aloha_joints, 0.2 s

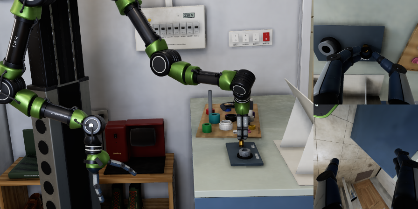R joints -25 -31 103 -17 -75 -21, 295 -145 834, 47 28 -83, 42 76 50, 126, tips 0 -75 146, 12 74 147, -12 74 147. L joints -1 28 59 -36 -105 -67, 598 275 944, 0 0 -100, -44 90 0, 25, tips 0 23 146, 12 -19 147, -12 -18 147. Torso joints 796. Base. Camera 1244 -1194 1500, -56 79 -26, 82 57 -5
[-0.017, 0.486, 1.031, -0.632, -1.827, -1.166, 0.20, 0.000, 0.023, 0.146, 0.012, -0.019, 0.147, -0.012, -0.018, 0.147, -0.444, -0.543, 1.799, -0.299, -1.300, -0.371, 1.00, 0.000, -0.075, 0.146, 0.012, 0.074, 0.147, -0.012, 0.074, 0.147, 0.796, 0.000, 0.000, 0.000]

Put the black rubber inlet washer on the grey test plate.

[-0.020, 0.482, 1.022, -0.629, -1.817, -1.155, 0.16, 0.000, 0.021, 0.145, 0.012, -0.017, 0.146, -0.012, -0.017, 0.147, -0.444, -0.543, 1.799, -0.299, -1.300, -0.371, 1.00, 0.000, -0.075, 0.146, 0.012, 0.074, 0.147, -0.012, 0.074, 0.147, 0.796, 0.000, 0.000, 0.000]
